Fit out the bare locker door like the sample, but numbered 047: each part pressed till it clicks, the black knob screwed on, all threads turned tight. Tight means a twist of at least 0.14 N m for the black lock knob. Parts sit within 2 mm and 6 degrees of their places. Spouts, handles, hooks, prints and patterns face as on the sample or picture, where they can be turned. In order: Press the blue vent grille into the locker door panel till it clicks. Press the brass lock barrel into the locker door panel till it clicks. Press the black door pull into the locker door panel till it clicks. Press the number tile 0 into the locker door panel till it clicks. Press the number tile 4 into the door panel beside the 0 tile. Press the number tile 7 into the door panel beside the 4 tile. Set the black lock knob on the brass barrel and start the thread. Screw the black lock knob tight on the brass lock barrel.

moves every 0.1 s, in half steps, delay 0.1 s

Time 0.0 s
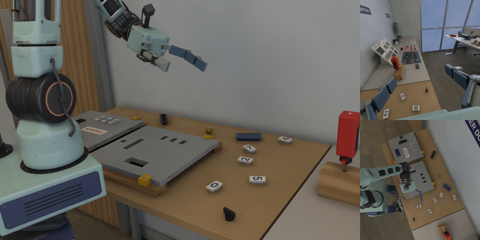C520 R504548462565537434437478425138e435462447

hold
B495501500
B482504500
B467508500
B456511500
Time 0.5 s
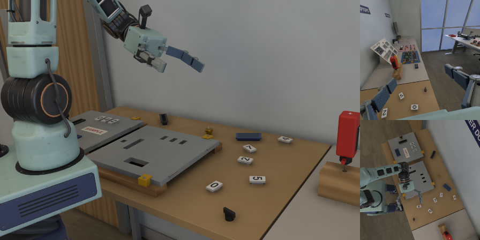C520 R498548459565538434437478425138e428462445

B455511501
B462509501
B476505500
hold
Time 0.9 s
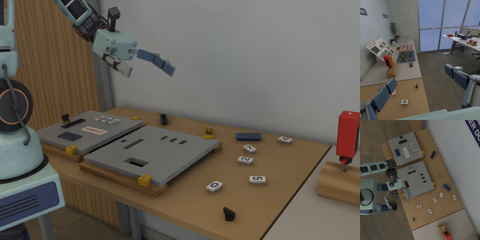C520 R482548453566537434437478425138e414462439

hold
hold
hold
hold
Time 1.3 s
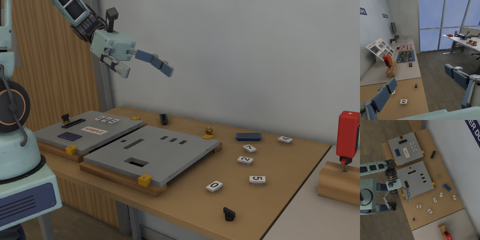C520 R482548453565537434437478425138e413462438

hold
R509508512502498501460
R521518527503496502460
R536532548506492501460
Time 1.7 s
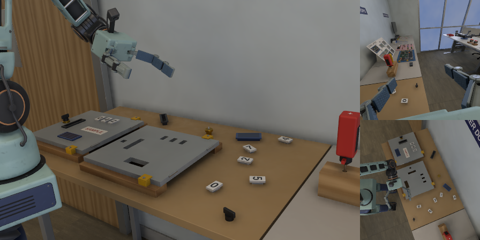C520 R483549455566538435438479424136e413463439

R547542564508490503460
R559552579510488504460
R565558585511484505460
R567560589513484506500
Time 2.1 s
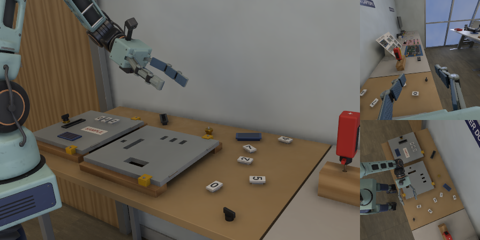C520 R494559470569544442444482419085e420467449

R566558590513484506500
R567562593512484507500
R566562590510484506500
R567560589510484506500
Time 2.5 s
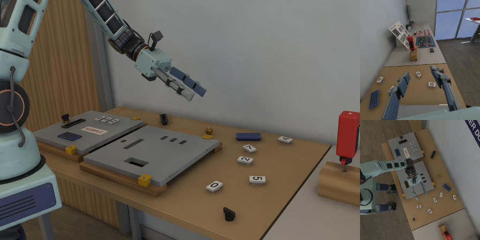C520 R508573489572551453454486413066e429475462

R567560589512484507500
R567560589512484507500
R566562590512484507500
R566562590512484507500
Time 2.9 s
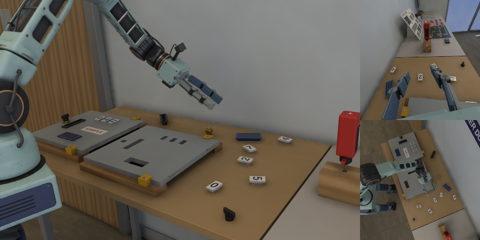C520 R523586508573559465463490408066e439486472

R566562590512484507500
R565562589510484506500
R565564589510484506500
R562562583509486508500
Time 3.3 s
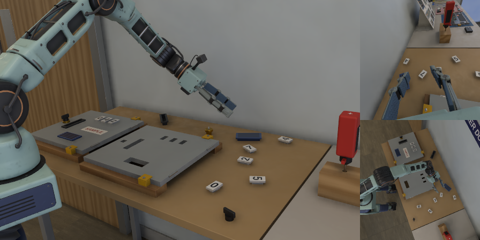C520 R539602530572566478474495404066e452507482

R556556572509488505500
R545548561507488504500
R533540549507490504500
R524530534
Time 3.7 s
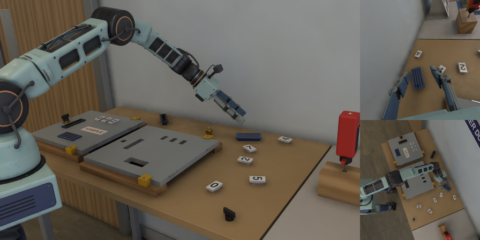C520 R548613544570570485481499402066e458525486

R515522518502496501500
R506512509
hold
hold
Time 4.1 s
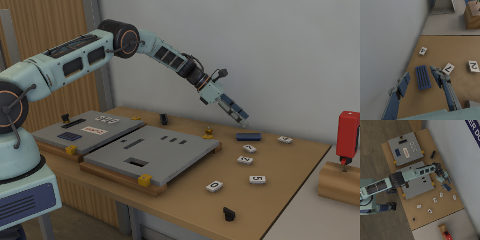C520 R550616546569571487482499402066e459530487

hold
hold
R503508499
R508518498
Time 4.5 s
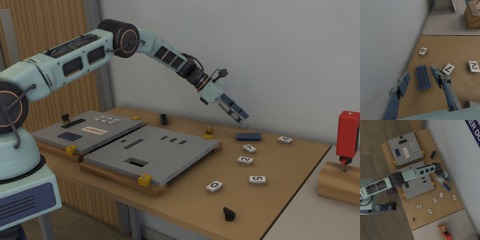C520 R550616546570571487482499402066e459529487

R514532497
R514538497
R509540496
R506534499
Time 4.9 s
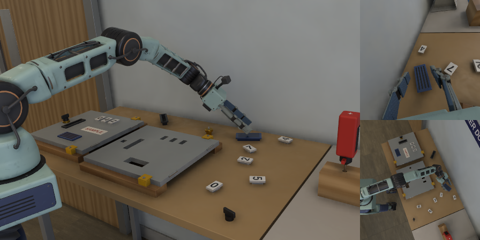C520 R553624545569571487482499402066e461537488

R502524501
R501514503
R500506500
hold
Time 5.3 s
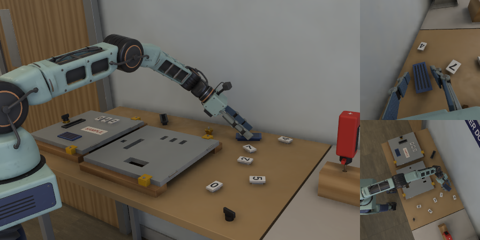C520 R553628545570571487482499402066e461540488

R500500500
R500500500502500501469
hold
R500500500
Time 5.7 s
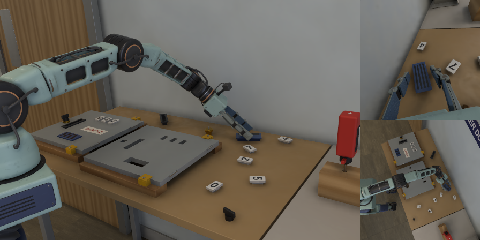C520 R553628545569571488482500402061e461539488

hold
hold
hold
hold
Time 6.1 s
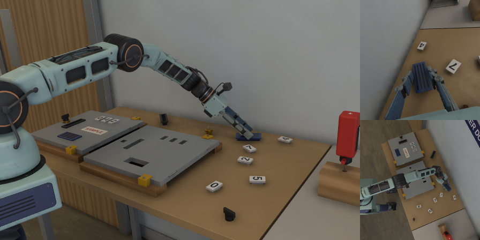C520 R553628545569571488482500402044e461539488

hold
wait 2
R498484499
R493466496
R473450483500504500500e493432489
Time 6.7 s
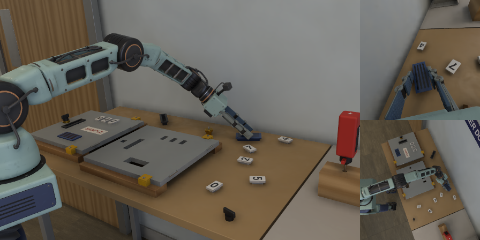C520 R553626545569571488483500402044e461535487

R448446466500508500500e486408484
R423452450499512502500
R404460438499514502500
R400474433499516502500
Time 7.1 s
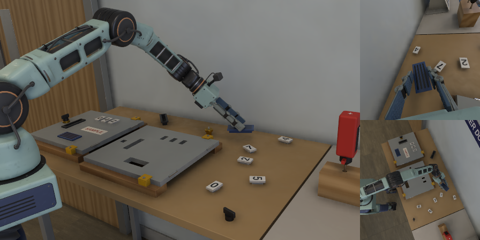C520 R543616538569571485478501402044e457519485

R398482430497518501500
R393488429497518501500
R395490430499518502500
R395494430499518502500
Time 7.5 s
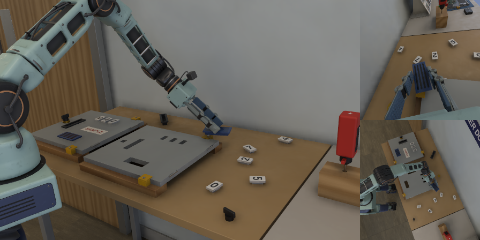C520 R521611524567570478468501405044e447501481

R397498431498518503500e467458484
R393500429498518503500e467462484
R397502431499516502500e465468488
R393504429497516501500
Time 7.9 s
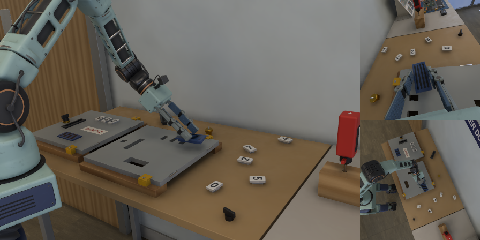C520 R495610506563571469456501410044e435488477

R397504431497516501500
R402508437499516502500
R409508441499516502500
R426508452499514502500
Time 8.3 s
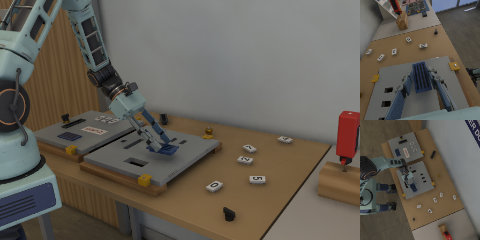C520 R476610494561571464448501415044e429484475

R440510463499510502500
R459510475499506502500
R473510483499506502500
R486512492
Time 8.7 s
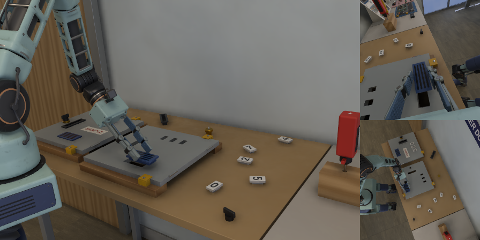C520 R464612485558571459442500418044e425483475

R497514498
R500510500
hold
hold
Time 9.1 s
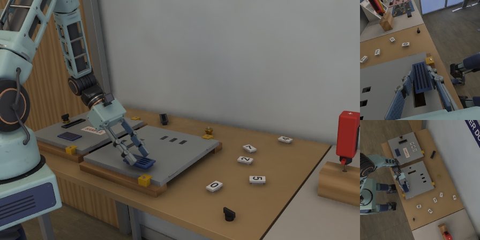C520 R462614484556571458441500420044e425484477

hold
hold
R495502511
R491502523
R487504529
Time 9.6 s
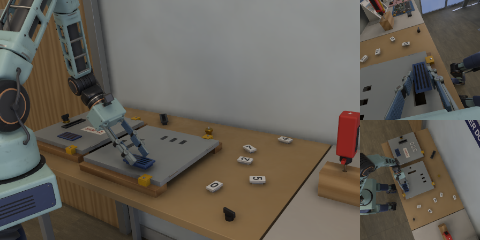C520 R461615485557571458441500420044e425484477

R484504533
R487502529
R490502524
R493504515
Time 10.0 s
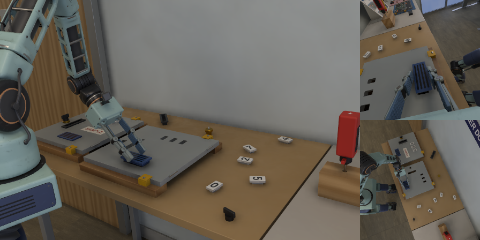C520 R458615492557571458441500420044e424487481

R496506510
R500508504
R499512502
R500516500
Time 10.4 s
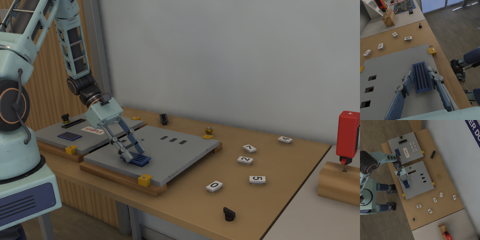C520 R458617494557571458441500420044e424489483

R500516500
R500512500
hold
hold
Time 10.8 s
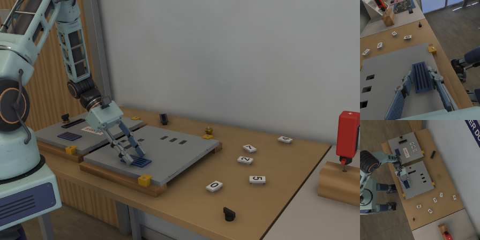C520 R458619494557570458441500420044e424491484

R500510500500500500500
R500518500
R500526500
R500532500
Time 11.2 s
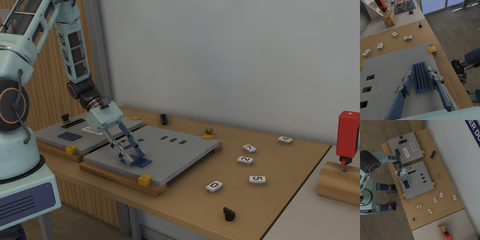C520 R458619494558569457441500420044e424491485

R500532500
hold
hold
R500520500
R501510498
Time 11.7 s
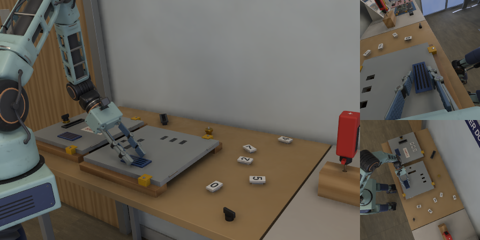C520 R458619494559568457441500420044e424493486

R501502498
R500498500
R500496500
hold
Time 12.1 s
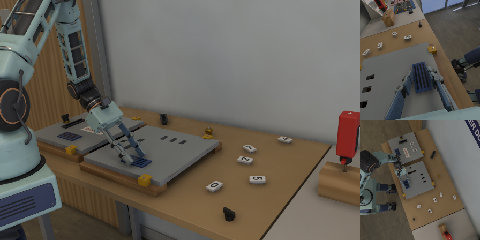C520 R458619494557570458441500420044e424491484

hold
R500498500500500500510
R500500500
hold
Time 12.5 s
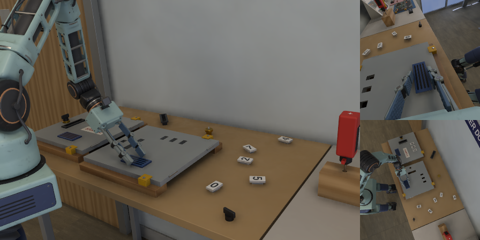C520 R458619494558570458441500420047e424491484

hold
hold
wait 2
R500486500500498500500
R504472505500496500500
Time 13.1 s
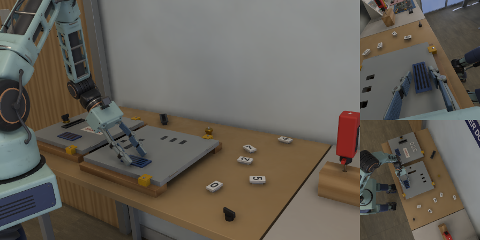C520 R458619494557570458441500420054e424491484

R520468524500482500500
R537472546499468502496
R553478563500456500500
R559486572500450500500
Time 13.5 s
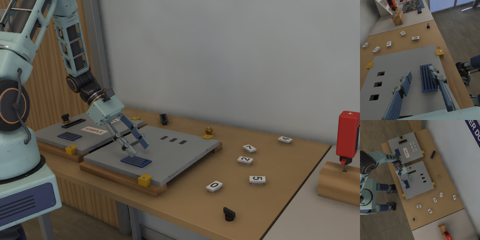C520 R463613501563571468455499411051e424486479

R560492575500446500500
R562496578501446498500
R561500576501446498500
R562502578501444498500e528500489
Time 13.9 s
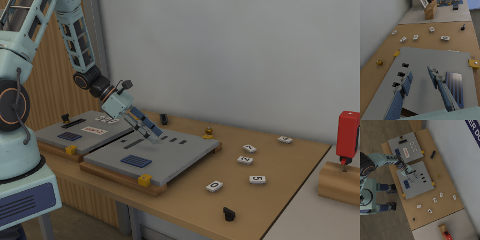C520 R475611515570571491487499401050e425485478

R561504576500444500500
R559506576502446501500
R555508571503450499500
R549512561500456500500
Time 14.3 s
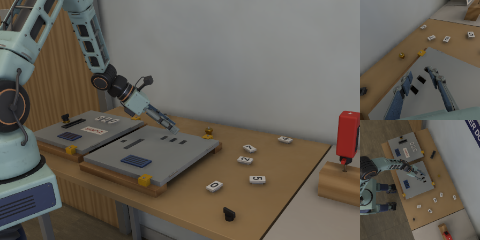C520 R488612532568571519528499404050e432486476

R539514550500464500500
R532514539500470500500
R520516524502480501500
R512514515503488499500
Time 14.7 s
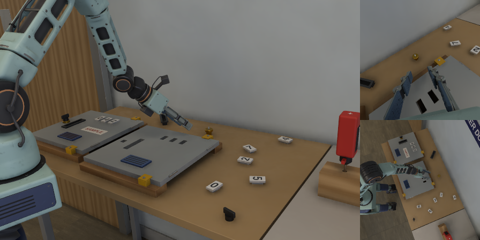C520 R497616544559572537554499416050e441490475

R505510508
hold
hold
hold
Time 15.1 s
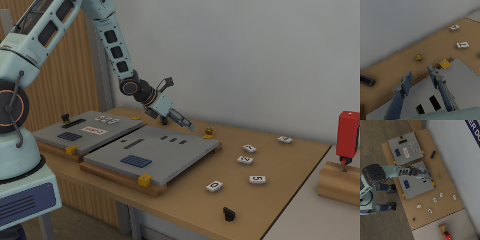C520 R498617545558571540557500418050e443491475

hold
R512498507
R526498519
R547500531
R559504541499500502500
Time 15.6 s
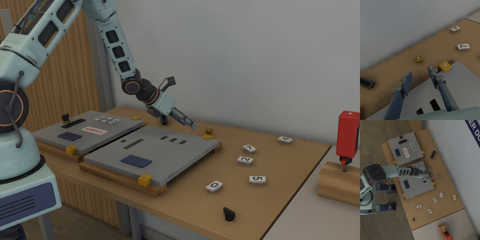C520 R502617548558571540557500418050e444493477

R568510547
R561520545
R548530532
R531532522
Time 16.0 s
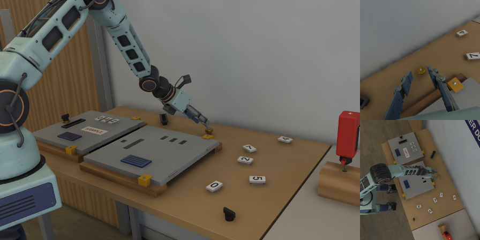C520 R515620557557572540557500418050e446503483

R516528512
R507520504
R502510501
R500502500
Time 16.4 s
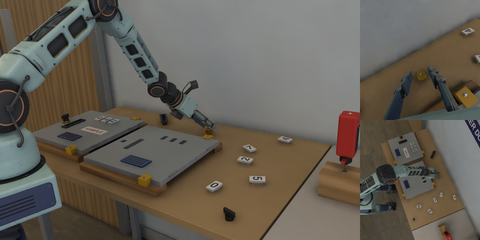C520 R519626559557572540557500418050e448507484

hold
R501500498500500500470
hold
R500502500
